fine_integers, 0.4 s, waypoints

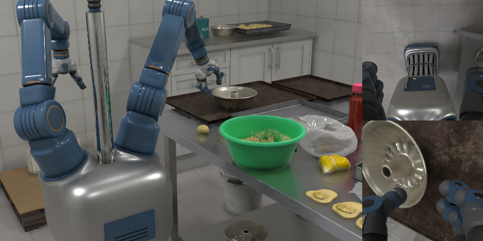R 323 -636 122, 1 -42 -91, -2 91 -42, 42, tips 0 -33 116, 15 31 117, -15 31 117. L 447 -30 177, 0 0 -100, 0 -100 0, 115, tips 0 72 116, 15 -71 117, -15 -71 117. Camera -1323 493 638, 82 -48 -32, -51 -86 -2
32253,-63574,12206,-359,30625,-6753,4174,0,-3307,11588,1525,3127,11726,-1525,3127,11726,44675,-3024,17721,31414,-5,-5,11460,0,7197,11557,1521,-7065,11729,-1519,-7064,11730

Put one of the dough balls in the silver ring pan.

32257,-63541,12106,-360,30620,-6761,3017,0,-2623,11409,1525,2517,11593,-1525,2517,11593,44658,-3020,17664,31412,-3,-4,11460,0,7197,11557,1521,-7065,11729,-1520,-7064,11729
